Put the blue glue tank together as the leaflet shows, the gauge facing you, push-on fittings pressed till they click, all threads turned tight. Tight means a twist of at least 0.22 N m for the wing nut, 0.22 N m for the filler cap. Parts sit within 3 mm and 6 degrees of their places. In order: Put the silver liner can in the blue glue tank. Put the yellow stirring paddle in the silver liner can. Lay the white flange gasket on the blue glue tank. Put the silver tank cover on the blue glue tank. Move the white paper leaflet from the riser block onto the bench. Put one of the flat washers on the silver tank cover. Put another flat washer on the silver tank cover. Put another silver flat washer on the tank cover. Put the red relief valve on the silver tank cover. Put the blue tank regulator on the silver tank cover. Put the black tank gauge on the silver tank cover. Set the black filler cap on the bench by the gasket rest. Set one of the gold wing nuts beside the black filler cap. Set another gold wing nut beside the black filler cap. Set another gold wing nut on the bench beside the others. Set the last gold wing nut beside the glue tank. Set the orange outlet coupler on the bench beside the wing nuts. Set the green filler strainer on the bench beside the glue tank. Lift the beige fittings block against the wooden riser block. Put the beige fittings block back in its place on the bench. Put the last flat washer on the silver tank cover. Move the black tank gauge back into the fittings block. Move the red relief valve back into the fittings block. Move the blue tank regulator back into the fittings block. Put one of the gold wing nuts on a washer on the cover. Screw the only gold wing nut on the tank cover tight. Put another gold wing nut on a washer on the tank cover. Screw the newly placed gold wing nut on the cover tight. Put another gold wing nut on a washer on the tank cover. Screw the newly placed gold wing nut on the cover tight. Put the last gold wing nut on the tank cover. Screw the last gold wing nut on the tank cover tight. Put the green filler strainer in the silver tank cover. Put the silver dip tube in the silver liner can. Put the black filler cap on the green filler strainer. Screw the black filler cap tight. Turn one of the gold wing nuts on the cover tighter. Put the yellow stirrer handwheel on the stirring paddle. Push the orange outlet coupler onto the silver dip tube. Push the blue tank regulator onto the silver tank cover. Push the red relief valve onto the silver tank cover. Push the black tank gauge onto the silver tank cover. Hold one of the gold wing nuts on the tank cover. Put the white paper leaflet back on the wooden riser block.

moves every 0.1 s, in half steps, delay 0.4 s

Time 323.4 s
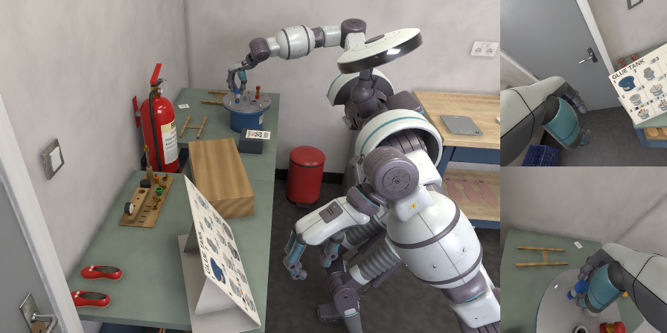C535 R492695713500600500428500570029t522533654i534582654m509582655e624625715 L536654392500600500595500532040t521473653i530412655m506412654e634685380

R497454490500498500500t500501500i500499501m500498500
R485446469i500499500
R474452444500496500500m500499500
R460466419500496500500
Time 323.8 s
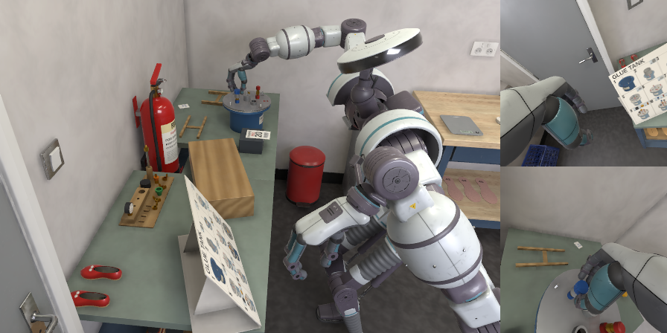C535 R492695712500600500428500570035t522530654i534585654m509586655e624625715 L536654392500600500595500532040t521473653i530412655m506412654e634685380

R452480405500496500500
R448492398500494500500
R448498398500494500500
R448502398500492500500
